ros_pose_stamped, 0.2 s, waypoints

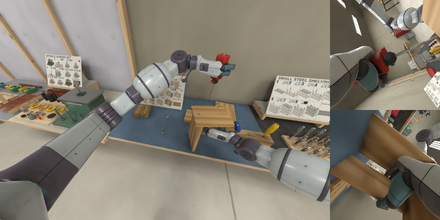R 747 -150 924, 96 27 0, -27 96 -2, 73, tips 21 10 153, 29 104 155, 5 104 155. L 790 -174 1247, 49 -87 -3, 86 49 -13, 0, tips 14 -57 141, 27 -38 131, 8 -44 98. Base. Head 13 41. Camera 202 20 1442, 74 17 -66, 22 -98 0
right_pose: {position: {x: 0.7474, y: -0.1496, z: 0.9243}, orientation: {x: -0.102, y: 0.698, z: 0.090, w: 0.703}}
right_gripper: {position: 0.0732}
right_thumb: {thumb_x: 0.0213, thumb_y: 0.0103, thumb_z: 0.1535}
right_index: {index_x: 0.0291, index_y: 0.1038, index_z: 0.1546}
right_middle: {middle_x: 0.0052, middle_y: 0.1039, middle_z: 0.1546}
left_pose: {position: {x: 0.7895, y: -0.1742, z: 1.2474}, orientation: {x: 0.319, y: 0.645, z: -0.389, w: 0.576}}
left_gripper: {position: 0.0000}
left_thumb: {thumb_x: 0.0136, thumb_y: -0.0568, thumb_z: 0.1408}
left_index: {index_x: 0.0274, index_y: -0.0383, index_z: 0.1312}
left_middle: {middle_x: 0.0080, middle_y: -0.0443, middle_z: 0.0978}
base: {forward: 0.0000, left: 0.0000, turn_left: 0.000}
head: {pan: 0.222, tilt: 0.714}

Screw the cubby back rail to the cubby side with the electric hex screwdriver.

right_pose: {position: {x: 0.7473, y: -0.1495, z: 0.9247}, orientation: {x: -0.103, y: 0.698, z: 0.092, w: 0.703}}
right_gripper: {position: 0.0587}
right_thumb: {thumb_x: 0.0244, thumb_y: 0.0532, thumb_z: 0.1455}
right_index: {index_x: 0.0289, index_y: 0.0755, index_z: 0.1506}
right_middle: {middle_x: 0.0057, middle_y: 0.0889, middle_z: 0.1517}
left_pose: {position: {x: 0.7966, y: -0.2238, z: 1.2299}, orientation: {x: 0.321, y: 0.645, z: -0.388, w: 0.575}}
left_thumb: {thumb_x: 0.0174, thumb_y: -0.0749, thumb_z: 0.1328}
left_index: {index_x: 0.0268, index_y: -0.0346, index_z: 0.1278}
left_middle: {middle_x: 0.0085, middle_y: -0.0385, middle_z: 0.0926}
base: {forward: 0.0001, left: 0.0002, turn_left: 0.000}
